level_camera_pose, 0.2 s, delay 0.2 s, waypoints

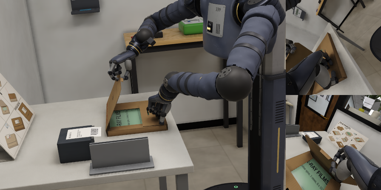R -136 467 1479, -17 94 -30, -86 -28 -42, 0, tips 20 42 105, 18 58 108, 6 45 62, -10 43 56, -22 42 51. L 8 598 1350, -31 95 -4, 16 1 -99, 9, tips 16 -30 103, 18 -63 104, 7 -43 72, -10 -40 65, -22 -39 58. Camera 616, -3 34 94, 100 9 0
R466617620483594470414472458000t500500500i500500500m500500500r500500500l500500500 L502650587469595496516501401009t500500500i500500500m500500500r500500500l500500500

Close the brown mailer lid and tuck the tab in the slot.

R479627620464583456425447460000t500509494i503487492l501499501 L502653586470595494517500401013t501502503i499497504l501499498
